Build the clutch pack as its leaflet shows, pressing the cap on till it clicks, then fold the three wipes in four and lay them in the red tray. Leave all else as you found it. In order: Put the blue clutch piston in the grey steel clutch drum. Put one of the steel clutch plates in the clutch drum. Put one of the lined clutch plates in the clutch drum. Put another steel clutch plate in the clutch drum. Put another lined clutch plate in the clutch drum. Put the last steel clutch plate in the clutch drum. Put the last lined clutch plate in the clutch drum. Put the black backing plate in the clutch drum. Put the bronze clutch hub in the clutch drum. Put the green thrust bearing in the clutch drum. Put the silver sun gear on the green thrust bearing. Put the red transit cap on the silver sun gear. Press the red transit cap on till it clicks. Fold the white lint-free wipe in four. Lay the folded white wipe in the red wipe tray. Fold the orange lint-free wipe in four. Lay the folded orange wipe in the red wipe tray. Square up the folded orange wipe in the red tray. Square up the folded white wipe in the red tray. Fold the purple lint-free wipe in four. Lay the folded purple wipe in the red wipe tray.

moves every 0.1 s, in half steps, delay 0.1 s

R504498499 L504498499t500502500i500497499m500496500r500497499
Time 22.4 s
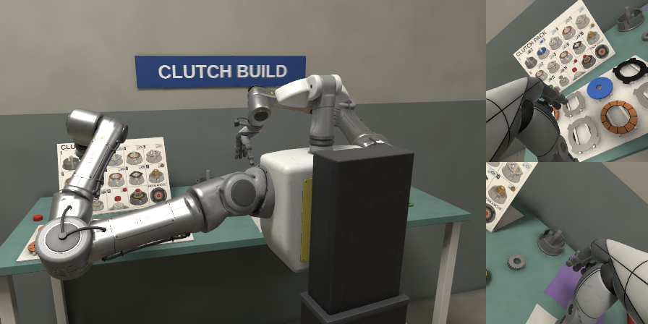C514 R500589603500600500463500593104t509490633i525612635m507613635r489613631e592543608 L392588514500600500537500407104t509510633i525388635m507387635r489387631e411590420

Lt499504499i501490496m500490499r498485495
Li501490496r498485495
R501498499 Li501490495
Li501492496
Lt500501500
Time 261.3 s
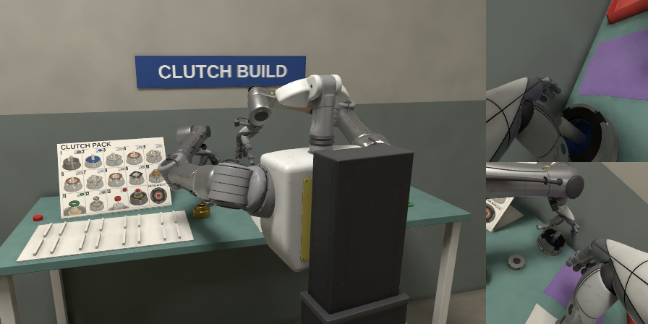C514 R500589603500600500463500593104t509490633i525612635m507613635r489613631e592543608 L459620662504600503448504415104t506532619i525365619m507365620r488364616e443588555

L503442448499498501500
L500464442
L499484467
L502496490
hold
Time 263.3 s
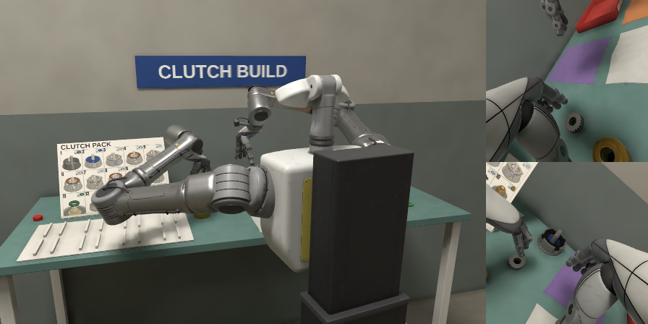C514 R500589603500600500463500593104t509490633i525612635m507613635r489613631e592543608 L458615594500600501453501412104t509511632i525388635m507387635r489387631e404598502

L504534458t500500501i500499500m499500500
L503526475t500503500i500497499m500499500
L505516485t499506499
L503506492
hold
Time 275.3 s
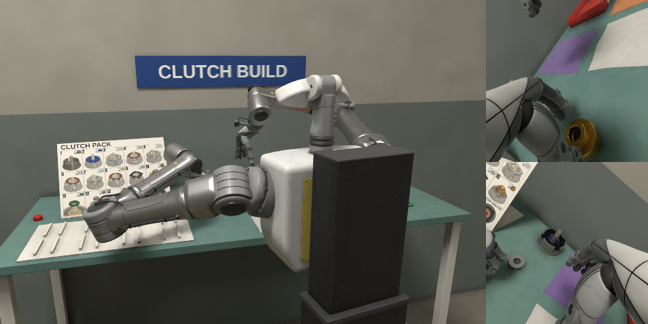C514 R500589603500600500463500593104t509490633i525612635m507613635r489613631e592543608 L458627588500600503453503412051t513483635i526416636m507415635r489457571e403606493

L504514499
L503514497
L503510497
L503504500
L503502500
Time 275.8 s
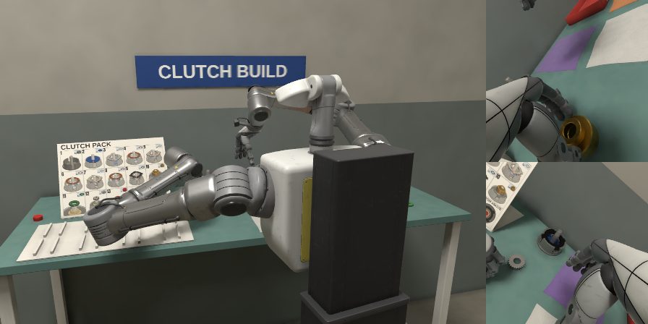C514 R500589603500600500463500593104t509490633i525612635m507613635r489613631e592543608 L459630588500600503453503412051t513483635i526416636m507415635r489457571e404608492

hold
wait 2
Lt501495500i500504500m500504500
Lt501493500i500505500m500505500
Li500505500m500505500
Lt500499500i500506500m500505500
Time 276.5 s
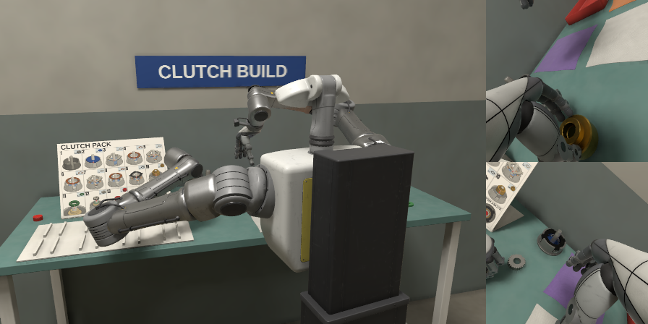C514 R500589603500600500463500593104t509490633i525612635m507613635r489613631e592543608 L459631588500600503453502412045t514480635i526419636m507419635r489457571e404608492

Lt500499499i500506500m500505500
Li500506500m500505500
Li500501500m500505500
Lt501491499i499505499m500503499
Lt502473494i498512497m500510496r500499497
Lt505458486i498520493m499517492r500500497
Lt505453482i497523492m499520491r500500497
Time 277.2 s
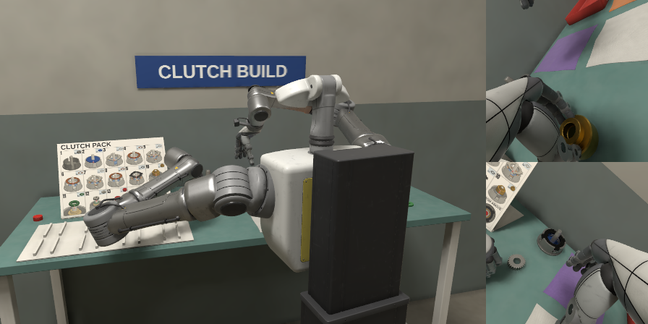C514 R500589603500600500463500593104t509490633i525612635m507613635r489613631e592543608 L459631588500600503453502412038t514480634i525426636m507425635r489457571e404608492

Lt506453481i497524492m499521491r500500497
L501498499501500501500t506452481r500500497
Lt506452481m500520492r500500497
L501498499t506453481r500499497
Lt506453481r500499497
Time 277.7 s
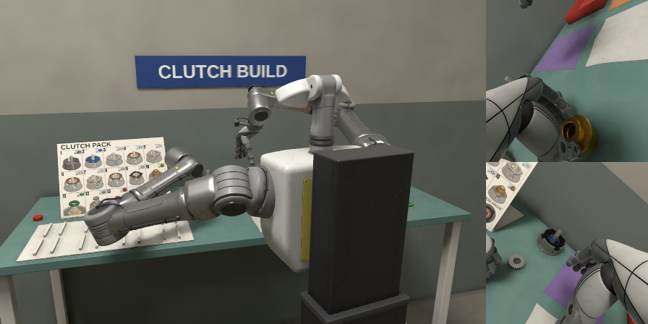C514 R500589603500600500463500593104t509490633i525612635m507613635r489613631e592543608 L459631588499600503453502412036t514479634i526427635m505427635r489456565e404607493

Lt505453481r500499497
Lt505453481r500499497
Lt505453481
Lt505453481r500499499
Lt505453481r500499499
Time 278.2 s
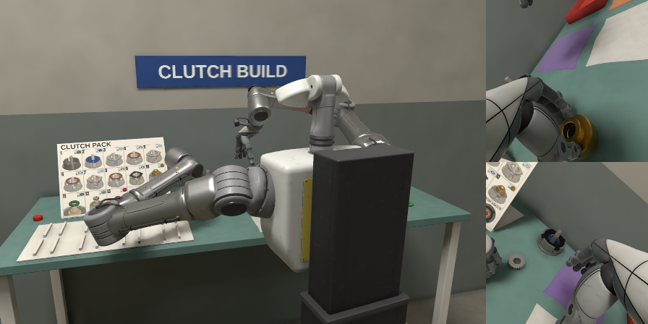C514 R500589603500600500463500593104t509490633i525612635m507613635r489613631e592543608 L459631588499600503453502412036t514479634i526427635m506427635r489454560e404608493

Lt505453481
Lt505453481
L501494499t505453481
L501492499t505453481
L501488499t505453481
L503484497t505453481
L504482499t505452481
L504480499t505452481
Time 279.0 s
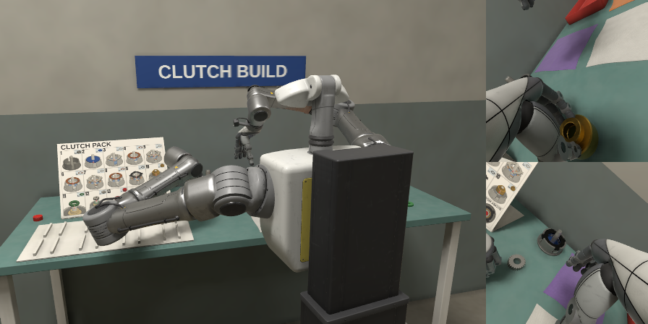C514 R500589603500600500463500593104t509490633i525612635m507613635r489613631e592543608 L458630588499600503453502412036t514479635i526427635m506427635r489454560e404607493

L504482499t505452480
L504478499t505452480
Lt505452480
L501486499t505452480
Lt505452480
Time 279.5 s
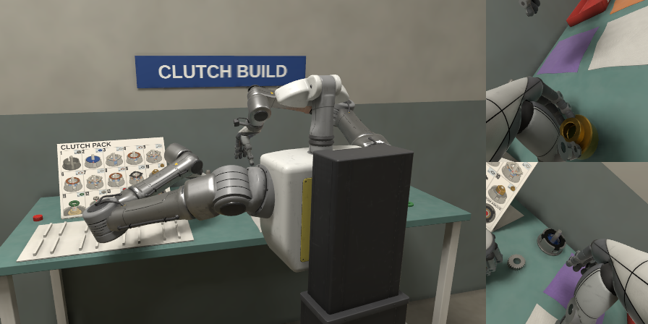C514 R500589603500600500463500593104t509490633i525612635m507613635r489613631e592543608 L459627588499600503453502412036t514479635i526427635m506427635r489454560e403605493

Lt505452480
Lt505452480
Lt505452480
Lt505452480
L504490499t505452480
L504484502t505452480
L504474504t505452480
L503462509t505452480
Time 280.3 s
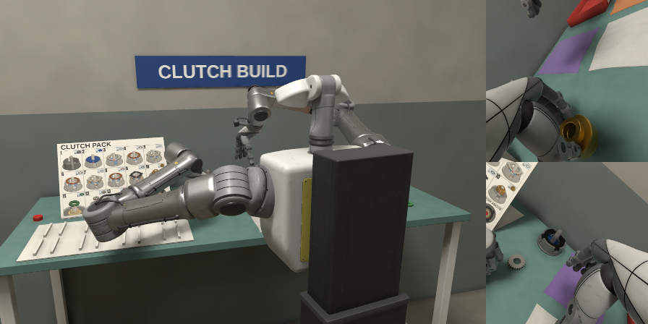C514 R500589603500600500463500593104t509490633i525612635m507613635r489613631e592543608 L458625589499600503453502412036t514479634i526427635m506427635r489454560e403604494

L504448516t505452480
L504438524t505452480
L503436538t505452480
L503442555t505452480
L503452569500502500500t505452480
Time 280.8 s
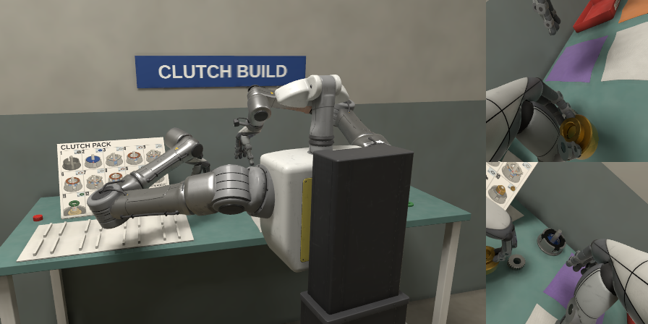C514 R500589603500600500463500593104t509490633i525612635m507613635r489613631e592543608 L458613596499600503453502412036t514479634i526427635m506427635r489454560e404598502

L504462576t505452480
L504470579500502500500t505452480
L502472578t505452480
L502472578t505452480
L504472579501502501500t505452481m500519493
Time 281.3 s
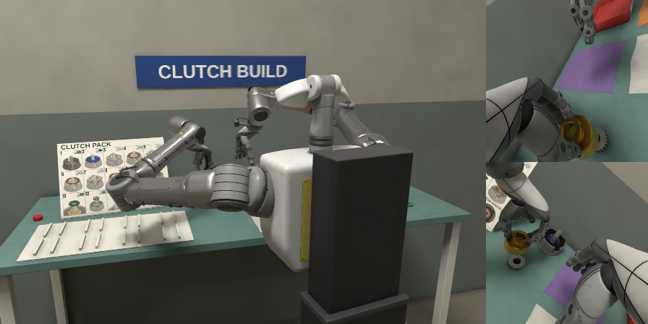C514 R500589603500600500463500593104t509490633i525612635m507613635r489613631e592543608 L458606617500600501451501413036t514479634i526427635m506427635r489454560e411593520

L505474581t504452481
L505474581t504452480
L502476581503500500500t504452480m500519492
L502480581t504452480
L502484581t504452480
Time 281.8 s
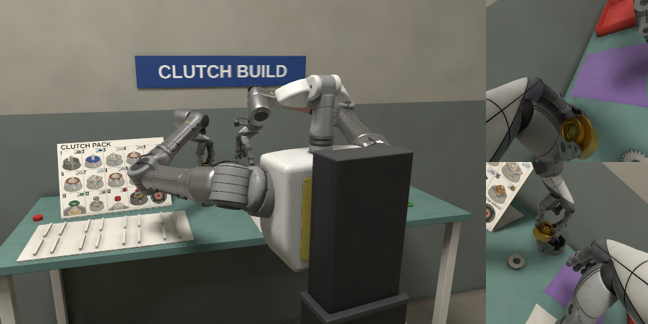C514 R500589603500600500463500593104t509490633i525612635m507613635r489613631e592543608 L459601641500600501450501414036t514479635i526427635m507427635r489454560e425585541

R503498497 L502490581501500501500t504452480
L502492578t504452480
L501494574t505452480
L501498559t505452480
L502506540t505452480
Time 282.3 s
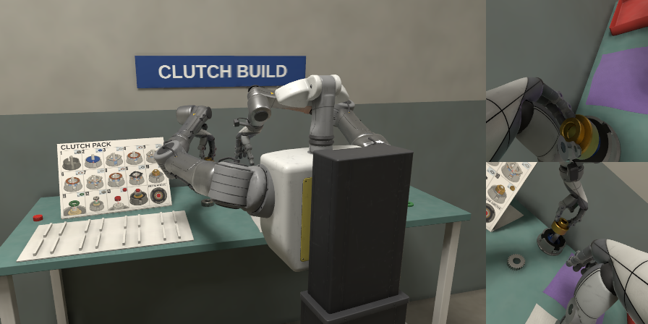C514 R500589603500600500463500593104t509490633i525612635m507613635r489613631e592543608 L459601660501600500449500414036t514479634i526427635m507427635r489454560e441577554

L501510521t505452480
L500508506t505452480
L500504497t505452480
Lt505452480
Lt505452480
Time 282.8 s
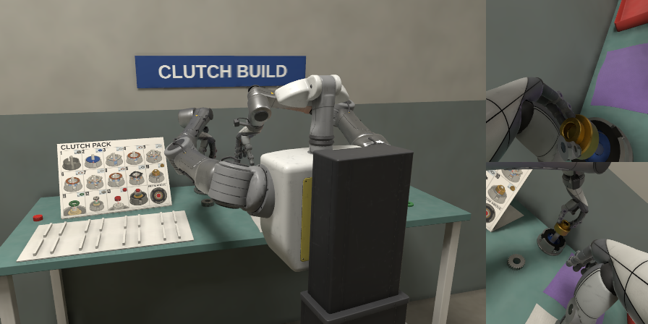C514 R500589603500600500463500593104t509490633i525612635m507613635r489613631e592543608 L459605665500600501450501414036t514479634i526427635m507427635r489454560e448575559

Lt505452480
Lt505452480
Lt505452480
Lt505452480
L503490492t505452480
L502490490t505452480
Lt505452480
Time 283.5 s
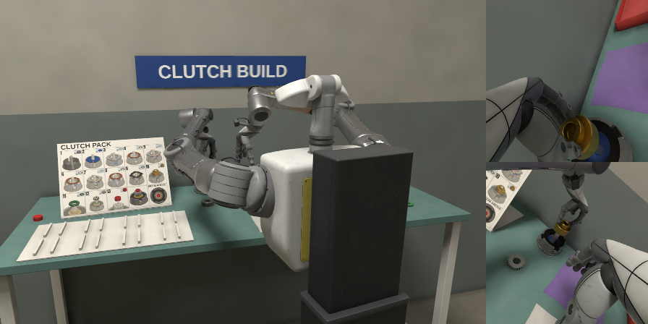C514 R500589603500600500463500593104t509490633i525612635m507613635r489613631e592543608 L459605665500600501450501414036t514479634i526427635m507427635r489454560e448575558

Lt505452480
L503492494t505452480
Lt505452480
Lt505452480
L504492496t505452480
L504494496501500501500t505452480
Lt505452480
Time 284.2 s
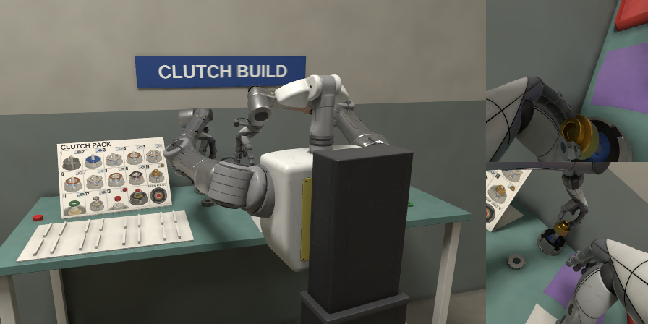C514 R500589603500600500463500593104t509490633i525612635m507613635r489613631e592543608 L459605665500600501450501414036t514479634i526427635m507427635r489454560e448575558

L500496494t505452480
L500498494t505452480
L503500494t505452480
L503500494t506452480
L503502494t506452480
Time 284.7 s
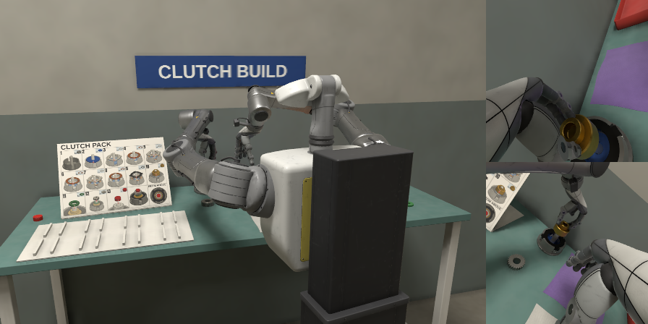C514 R500589603500600500463500593104t509490633i525612635m507613635r489613631e592543608 L459607665499600502450501414036t514479634i526427635m507427635r489454560e447577558

L503502494t506452480
L503504494t506452480
L503506494t506452480
L503508494t506452480
L503510494t506452480
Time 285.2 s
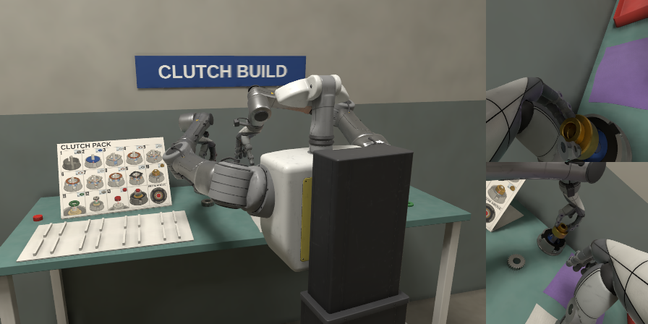C514 R500589603500600500463500593104t509490633i525612635m507613635r489613631e592543608 L459610665499600502450501414036t514479634i526427635m507427635r489454560e447579558

L503512494t506452480
L503514494t506452480
L503512494t506452480
L503510494t506452480
L503508494t506452480
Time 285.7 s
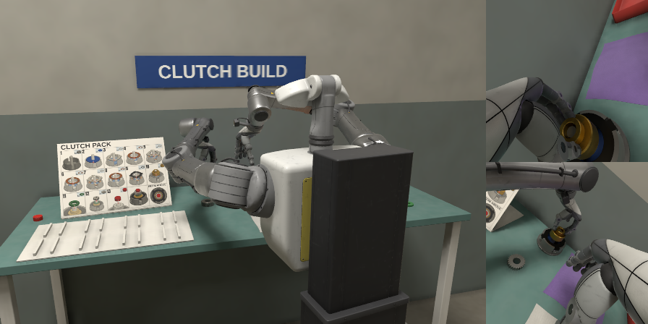C514 R500589603500600500463500593104t509490633i525612635m507613635r489613631e592543608 L459616665499600502450501414036t514479634i526427635m507427635r489454560e447582557

L503506494t506452480
L503502494t506452480
L503498494t506452480
Lt506452480
Lt506452480
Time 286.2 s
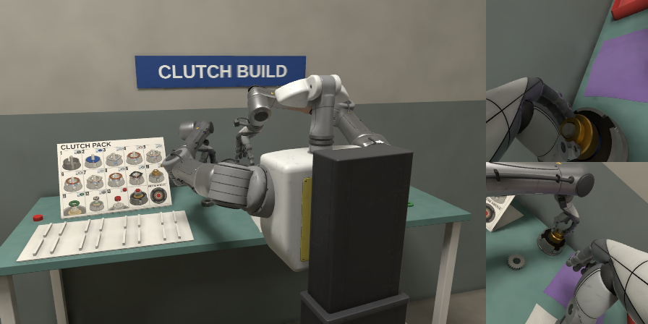C514 R500589603500600500463500593104t509490633i525612635m507613635r489613631e592543608 L459619665499600502450501414036t514479634i526427635m507427635r489454560e447584557

Lt506452480
Lt506452480
Lt506452480
L503492494t506452480
Lt506452480
L503494494t506452480
L503496494t506452480
L503498494t506452480
L503498494t506452480
L503498494t507452480
L503500494t507452480
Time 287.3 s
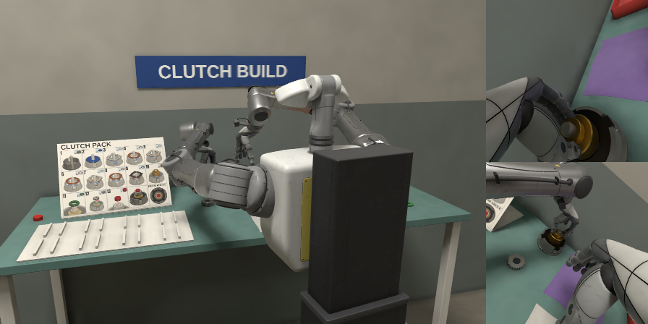C514 R500589603500600500463500593104t509490633i525612635m507613635r489613631e592543608 L459620665499600502450501414036t514479634i526427635m507427635r489454560e447585557

L503502494t507452480
L503502494t507452480
L503500494t507452480
L503500494t507452480
L503500494t507452480
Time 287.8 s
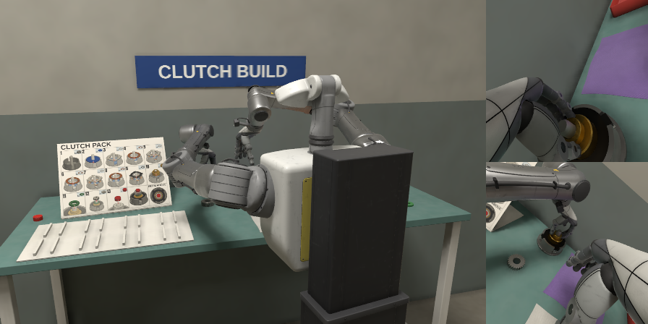C514 R500589603500600500463500593104t509490633i525612635m507613635r489613631e592543608 L459622665499600502450501414036t514479634i526427635m507427635r489454560e447586557

L503502494t507452480
L503502494t507452480
L503500494t507452480
L503498494t507452480
L503496494t507452480
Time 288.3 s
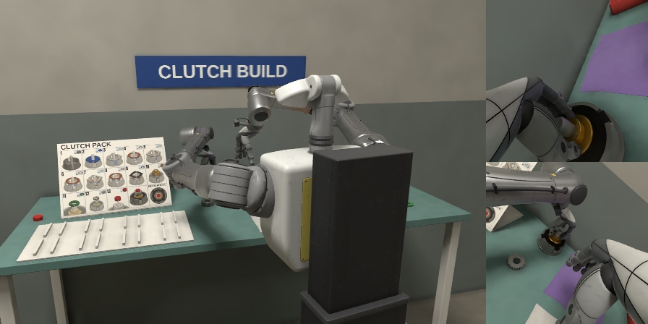C514 R500589603500600500463500593104t509490633i525612635m507613635r489613631e592543608 L459625665499600502450501414036t514479634i526427635m507427635r489454560e447588557

L503496494t507452480
Lt507452480
Lt507452480
Lt507452480
Lt507452480
Lt507452480
Lt507452480
L503492494t507452480
L503494494t507452480
Lt507452480
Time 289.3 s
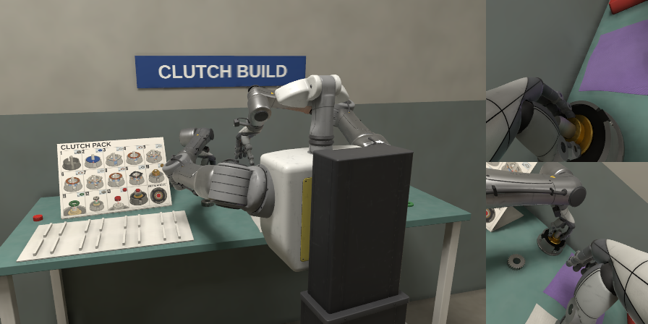C514 R500589603500600500463500593104t509490633i525612635m507613635r489613631e592543608 L459626665499600502450501414036t514479634i526427635m507427635r489454560e447588557

L503494494t507452480
Lt507452480
Lt507452480
L503496494t507452480
Lt507452480
Lt508452480
Lt508452480
L503496494t507454483i496521494m499517494
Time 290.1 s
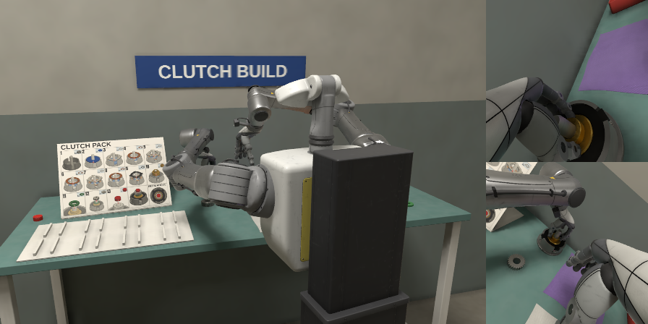C514 R500589603500600500463500593104t509490633i525612635m507613635r489613631e592543608 L459626665499600502450501414036t514479635i526427635m507427635r489454560e447588557

Lt503479496i498509498m499508498
Lt500501500i501500500m501500500
Li501500500m501500500
Li500499500m501499500
L502500493t500501500
Lt500502499i500498499m500499499
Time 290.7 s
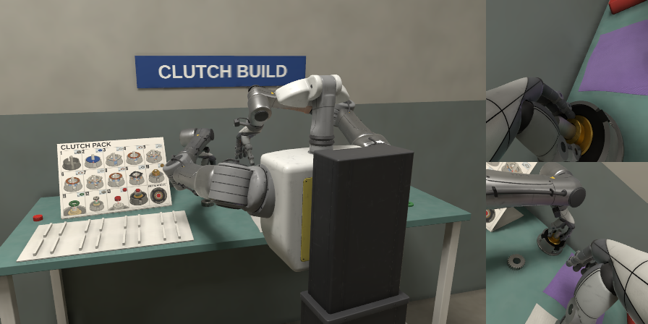C514 R500589603500600500463500593104t509490633i525612635m507613635r489613631e592543608 L459626665499600502450501414039t514480635i526425636m508425636r489454560e447588557

Lt499505499i500495499m500495499r500501502
Li500492500m499491499r500501505
Lt499504500i499490500m499488499r500502508
Lt499504500i499490500m499490500r500502507
Li500494500m500496500r500501505
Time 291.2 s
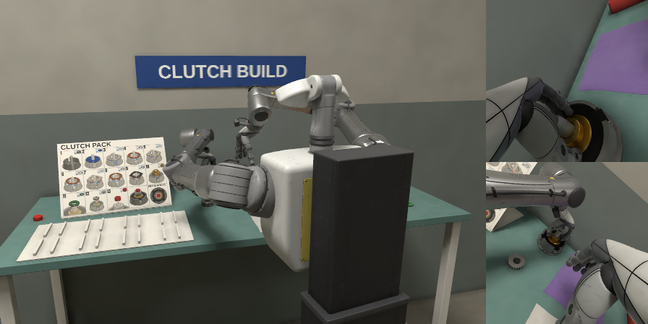C514 R500589603500600500463500593104t509490633i525612635m507613635r489613631e592543608 L459626665499600502450501414055t513485634i526415635m507413635r489456566e447589556

Lt500501500r500500503
Lr500500502
hold
hold
Lr500500501
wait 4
L500498497
L501498499
hold
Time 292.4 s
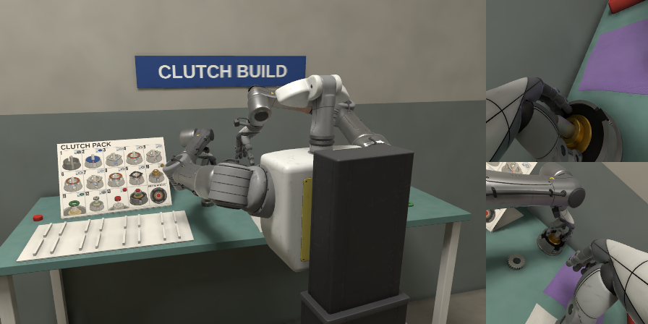C514 R500589603500600500463500593104t509490633i525612635m507613635r489613631e592543608 L459626665499600502450501414060t512487634i526411635m507411635r489456572e447588557

hold
hold
hold
R500500494499500501500
R500504489491502505500
R499510482484502510500
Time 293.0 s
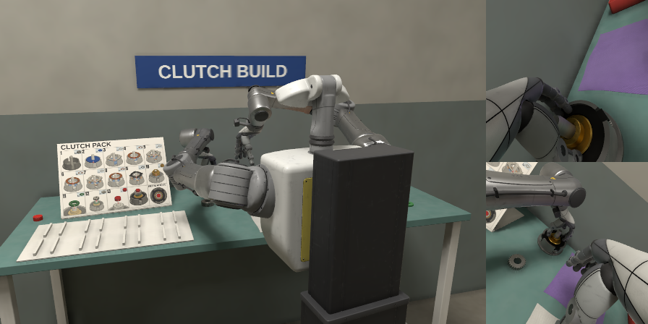C514 R500590602499600497463502593104t509490633i525612635m507613635r489613631e592544608 L459626665499600502450501414060t512487634i526411635m507411635r489456572e447588557

R498514474477504514500
R498516469470506518500e522536512
R497514462461508523500e531542512
R497512453454510527500e535556514
R498506449446514530500e541568514
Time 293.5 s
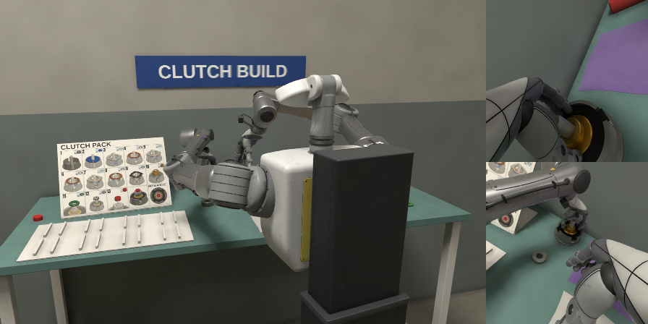C514 R498593593483595473466521592104t509490633i525612635m507613635r489613631e597551610 L459626665499600502450501414060t512487634i526411635m507411635r489456572e447588557

R500496448436520531500e544572511
R503482448427524534500e551576507
R505468451420528535500e562584504
R511454462413532536500e565588499
R519438479406536535500 Le507492504
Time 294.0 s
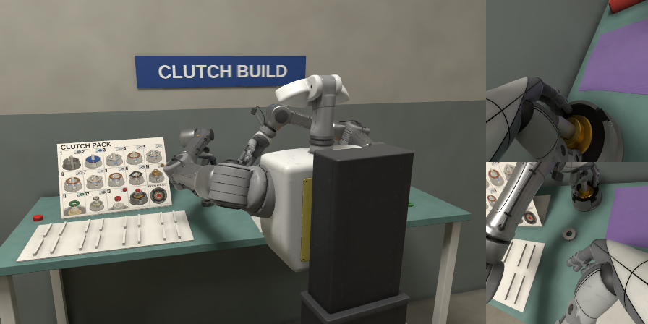C514 R497587578449553432471564571104t509490633i525612635m506613635r489613631e609569612 L459626665499600502450501414060t512487634i526411635m507411635r489456572e447588557

R528426498399540533500
R539418521392542531500
R551416545383542528500e583596465
R565418574378544528500e592590454
R580428595375544525500e589586445
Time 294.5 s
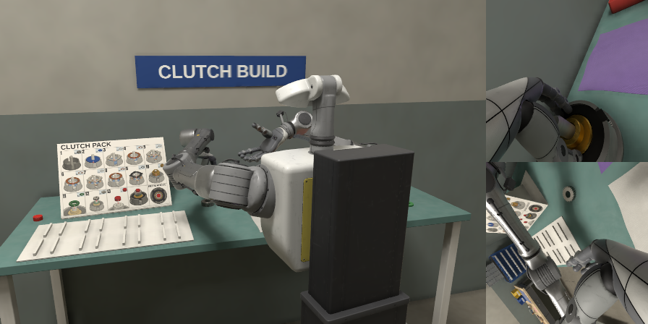C514 R505564584420469449464593501104t509490633i525612635m506613635r489613631e630591607 L459626665499600502450501414060t512487634i526411635m507411635r489456572e447588557

R595446617372542525500e591582436
R610468633369540528500e588578427
R623492640366540528500 L499498496
R635520642366538528500
R643546635368538532500
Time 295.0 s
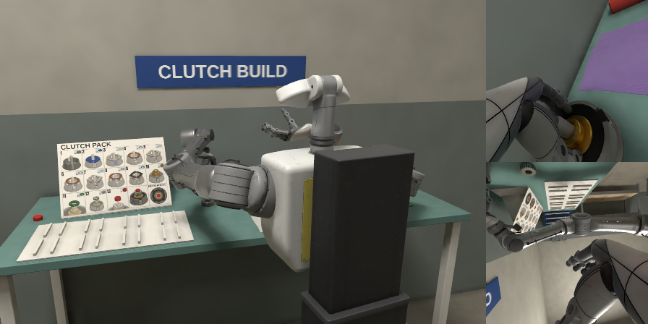C514 R534554622428445542434536435104t509490633i525612635m506613635r489613631e656608590 L459626665499600502450501414060t512487634i526411635m507411635r489456572e447588557

R649570624369540534500
R653588605372540537500
R661594590376544541500
R665584572387552544500e553512416
R660570549401556542500e534522429
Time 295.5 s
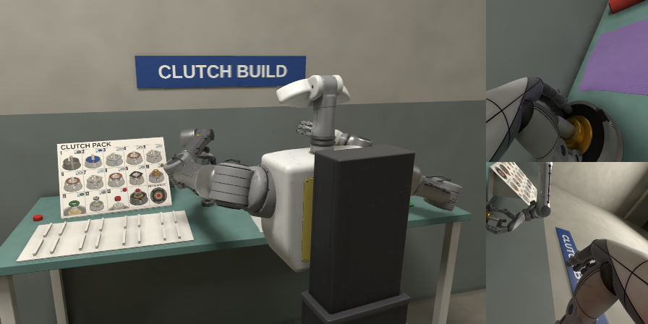C514 R581579655466522591421441485104t509490633i525612635m506613635r489613631e680613561 L459626665499600502450501414060t512487634i526411635m507411635r489456572e447588557

R647566520412550532500e523526440
R630568492419544525500e517524445
R611574463423536518500e514520448
R595576440426530512500e514516451
R575572420428522508500e514508456
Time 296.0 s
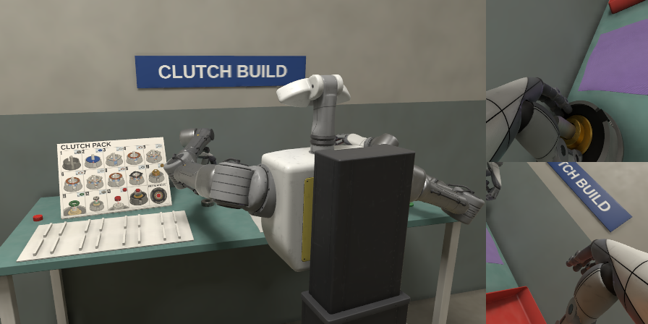C514 R615601650484577562443441558104t509490633i525612635m506613635r489613631e686618544 L459626665499600502450501414060t512487634i526411635m507411635r489456572e447588557

R563566407432514504500e515502455
R557554401439510500500e517494457
R562538405445510497500e516488462
R573520420452514493500e518482469
R590500441462520489500e517474478
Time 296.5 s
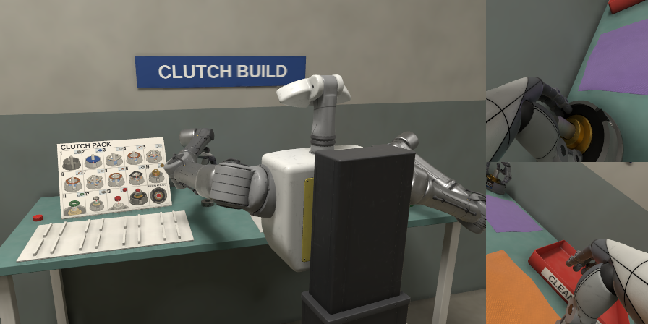C514 R630615627486597521452475584104t509490633i525612635m506613635r489613631e689618533 L459626665499600502450501414060t512487634i526411635m507411635r489456572e447588557

R601484461471526487500e517470486
R600472477479528487500e514468495
R591466485486526488500e513470499
R578468486490524490500e511472497
R561474489493520493500e508478500
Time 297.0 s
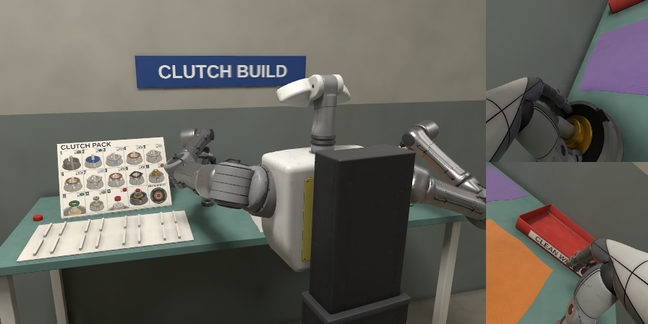C514 R656610619497600503471496596104t509490633i525612635m506613635r489613631e693613528 L459626665499600502450501414060t512487634i526411635m507411635r489456572e447587557

R541478491496514496500
R523486495499508496500
hold
R502496496
hold
